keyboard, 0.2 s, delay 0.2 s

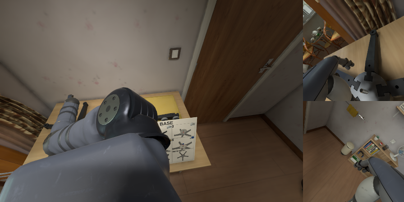R 490 237 -245, 0 100 0, 95 0 32, 96, tips 15 -12 123, 21 106 124, 4 106 125, -13 107 122, -28 104 102. L -557 687 389, 0 100 0, 90 0 45, 96, tips 15 10 124, 24 -104 125, 6 -104 125, -10 -41 66, -21 -39 60. Base. Head 72 48. Camera 786, 0 74 67, 100 0 0

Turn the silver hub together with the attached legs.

L> f20 x1
